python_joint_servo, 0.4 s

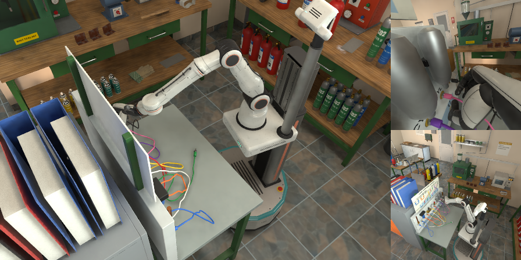R joints 7 25 101 -88 27 149, 809 -149 190, 65 15 -74, 22 -97 0, 4, tips 24 48 155, 25 86 156, 9 61 101, -14 58 87, -31 56 81. Torso joints 540. Base. Camera 831 953 1409, -26 -58 -77, -92 39 1
arm.servo_j([0.114, 0.437, 1.770, -1.544, 0.468, 2.592])
arm.gripper.move(0.004)
arm.move_thumb(0.024, 0.048, 0.155)
arm.move_index(0.025, 0.086, 0.156)
arm.move_middle(0.009, 0.061, 0.101)
arm.move_ring(-0.014, 0.058, 0.087)
arm.move_little(-0.031, 0.056, 0.081)
torso.move(0.540)
base.move(0.000, 0.000, 0.000)

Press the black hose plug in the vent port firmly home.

arm.servo_j([0.117, 0.429, 1.776, -1.541, 0.466, 2.589])
arm.gripper.move(0.011)
arm.move_thumb(0.024, 0.044, 0.155)
arm.move_index(0.024, 0.091, 0.157)
arm.move_middle(0.009, 0.062, 0.105)
arm.move_ring(-0.014, 0.058, 0.091)
arm.move_little(-0.030, 0.056, 0.084)
